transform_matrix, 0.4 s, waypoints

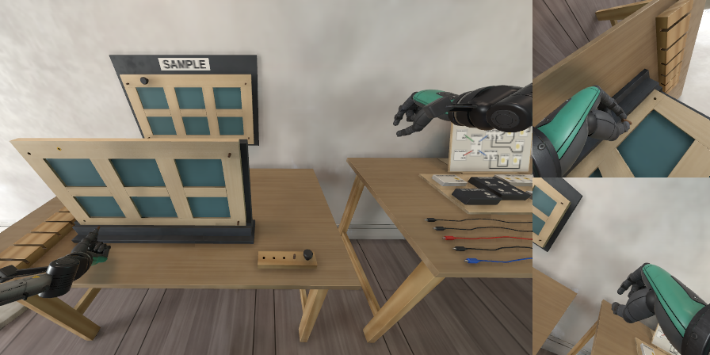R 598 -349 1187, 59 1 -81, 81 2 59, 8, tips 15 31 124, 15 64 125, 6 43 74, -10 40 66, -21 39 60. L 527 579 841, 96 27 7, 3 -37 93, 0, tips 15 -38 125, 16 -56 126, 6 -44 68, -10 -41 61, -22 -40 55. Base. Head 0 28. Camera 137 0 1337, 83 0 -56, 0 -100 0
right matrix: -0.018 0.808 0.589 0.598 1.000 0.018 0.006 -0.349 -0.006 0.589 -0.808 1.187; gripper: 0.008; thumb: 0.015 0.031 0.124; index: 0.015 0.064 0.125; middle: 0.006 0.043 0.074; ring: -0.010 0.040 0.066; little: -0.021 0.039 0.060
left matrix: -0.280 0.033 0.959 0.527 0.890 -0.366 0.273 0.579 0.360 0.930 0.073 0.841; gripper: 0.000; thumb: 0.015 -0.038 0.125; index: 0.016 -0.056 0.126; middle: 0.006 -0.044 0.068; ring: -0.010 -0.041 0.061; little: -0.022 -0.040 0.055
base: 0.000 0.000 0.000
head: 0.000 0.488

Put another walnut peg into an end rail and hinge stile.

right matrix: -0.018 0.804 0.594 0.598 1.000 0.017 0.007 -0.349 -0.004 0.594 -0.804 1.187; gripper: 0.007; thumb: 0.017 0.031 0.125; middle: 0.006 0.043 0.073; ring: -0.010 0.041 0.064
left matrix: -0.045 0.010 0.999 0.536 0.745 -0.665 0.040 0.676 0.665 0.747 0.022 0.830; thumb: 0.016 -0.043 0.123; index: 0.017 -0.051 0.124; ring: -0.010 -0.041 0.060; little: -0.021 -0.040 0.055
